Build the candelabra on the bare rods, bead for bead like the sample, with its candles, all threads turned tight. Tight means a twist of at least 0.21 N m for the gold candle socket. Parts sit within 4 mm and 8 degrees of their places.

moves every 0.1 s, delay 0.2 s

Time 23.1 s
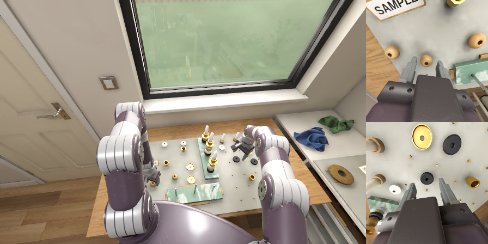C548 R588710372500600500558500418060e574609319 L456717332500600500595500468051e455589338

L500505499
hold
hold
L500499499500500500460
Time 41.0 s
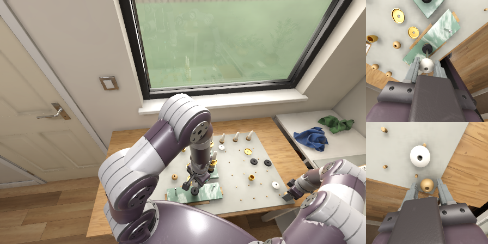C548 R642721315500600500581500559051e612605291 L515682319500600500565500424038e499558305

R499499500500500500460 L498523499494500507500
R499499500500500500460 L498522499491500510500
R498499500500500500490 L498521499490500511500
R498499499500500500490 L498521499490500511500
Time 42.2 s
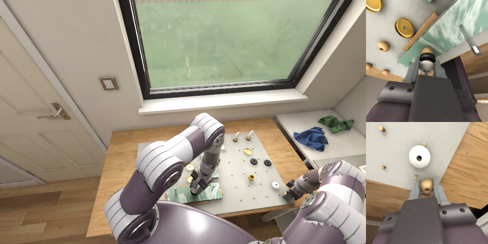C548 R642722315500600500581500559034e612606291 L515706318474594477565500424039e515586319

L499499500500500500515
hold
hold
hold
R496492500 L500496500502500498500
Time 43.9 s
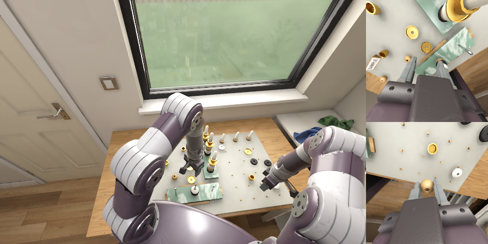C548 R600695319501600500584499555034e588574296 L511692341501600500565499424054e498568320

R448483503500502501500e465482505 L467510539e487509514
R447484502 L468511539500500500500
R447485502499501501500 L468512540
R447487502499502501500 L468513540
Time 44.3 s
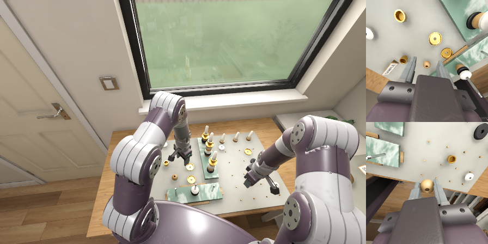C548 R578688321501600500585499552034e572566297 L497696358500600500565500424054e488574330

R446488502 L469512540
R446489501500501501500 L470512539
R446490501500502501500 L470514539
R447492501 L471514539
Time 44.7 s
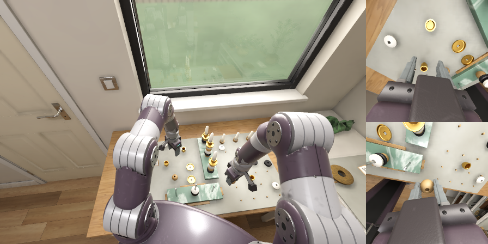C548 R555683322501600500586499550034e556561296 L484702376501600499565499424054e478583340

R446493501500502501500 L471514540
R445495500 L474513535
R446497499500501502500 L480511526
R453499499500502502500 L488506516
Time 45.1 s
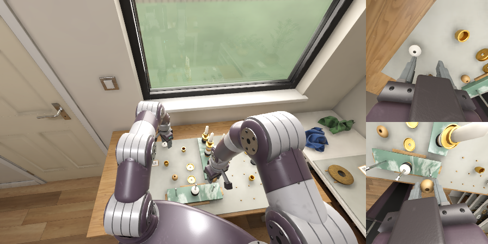C548 R532680322502600500588499548034e541559294 L471708393501600499565499424054e469596347

R466501498 L496502506
R479501499
R489500499
R495499499
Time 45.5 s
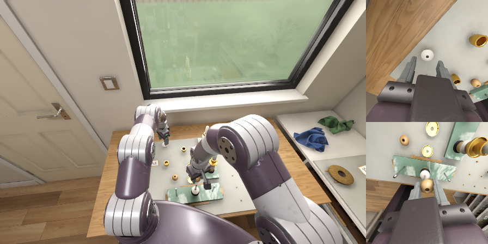C548 R514680322501600500589500546034e530561292 L467710399500600499565499424054e466604350

hold
hold
hold
hold
hold
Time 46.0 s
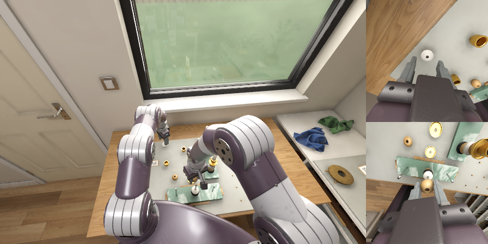C548 R512680322500600500589500546034e528561292 L467710399500600500565500424054e466604350

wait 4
R502500499 L502498499
hold
hold
R501499498
hold
R501499497 L501500499
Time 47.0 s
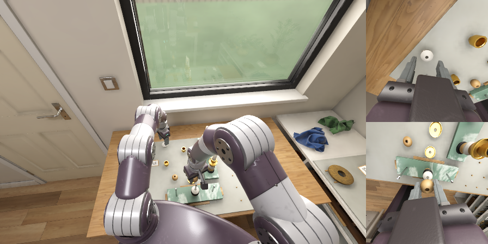C548 R512680322500600500589500546034e528561292 L467710399500600500565500424054e466604350

R504499492 L501509499
R507499486 L501518499
R507501487 L501522499
R504504492 L501521499
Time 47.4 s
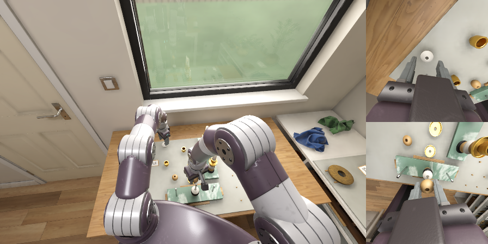C548 R513680321500600500589500546034e528561291 L467712399500600500565500424054e466605350

R502507496 L501516498
R501510498 L500511498
R500517498 L500505499
R500524499 L501500499501500500460
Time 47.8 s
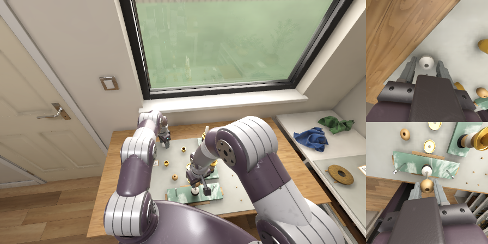C548 R515682317500600500589500546034e528561291 L467721399500600499565499424054e466614351

R501528499 L501499499501500500460
R501529499 L501499499500500500460
R501523499 L500499499500500500490
R501515499 L500499499500500500490
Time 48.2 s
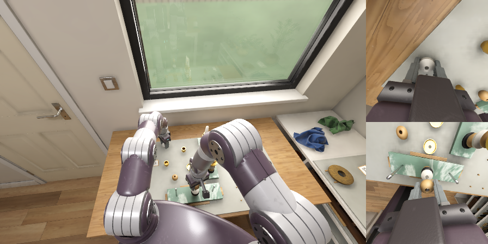C548 R515692317500600499589500546034e526569296 L467723399500600500565500424038e466615351

R500506498 L500499498500500500490
R500501498
hold
L501499499
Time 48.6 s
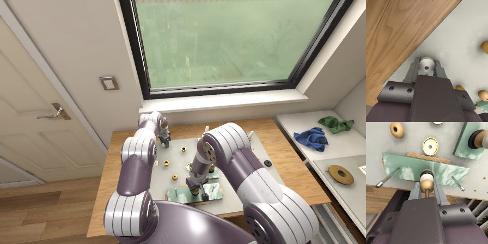C548 R515700317500600500589500546034e524575299 L467723399500600500565500424038e466615351

hold
hold
R501499499500500500515
hold
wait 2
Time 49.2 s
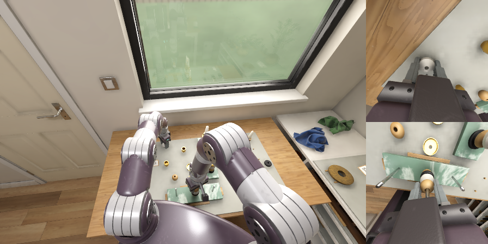C548 R515700317500600500589500546048e524575299 L467723399500600500565500424038e466615351

R500497499 L501497498
R500486499501501500500 L504487497
R502472499501503500500 L509476493
R508461501500508500500 L521472482
R516456505500513500500 L532473473
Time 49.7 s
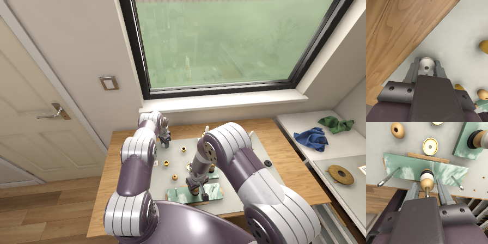C548 R515697317500600500589500546049e525573298 L468721399500600500565500424038e466613350

R530466511500516500500 L537475467
R541480517499517500500 L537477464
R547495520499517499500 L535478463
R548504522500516499500 L533479462
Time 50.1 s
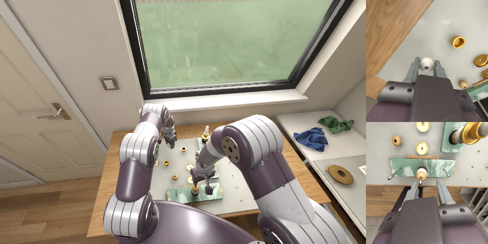C548 R522681320500600501595500530049e533560292 L480709389500600501565501424038e474597347

R548511521500516499500 L531479460499500500500
R547515520500516499500 L530479459
R547518520501515499500 L529480457
R546519520501515499507 L528480457
